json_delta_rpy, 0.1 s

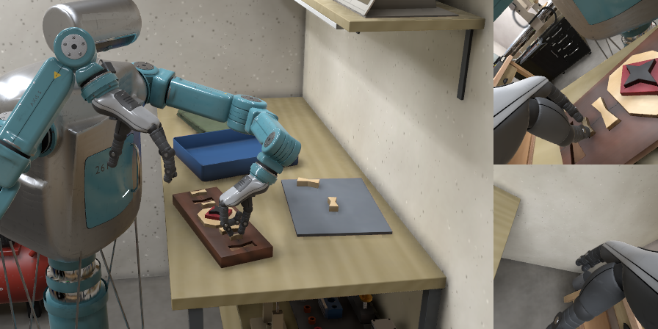R 462 -329 1154, 0 0 -100, 100 0 0, 96, tips 15 -12 123, 21 106 124, 4 106 125. L 485 7 872, 0 0 -100, 67 74 0, 3, tips 16 -34 125, 16 -60 126, 6 -44 74. Base. Camera 1051 -1198 1588, -38 84 -38, 91 41 1

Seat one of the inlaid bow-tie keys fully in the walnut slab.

{"left": {"position": {"x": 0.9, "y": -1.9, "z": -1.0}, "grip": 0.01}}
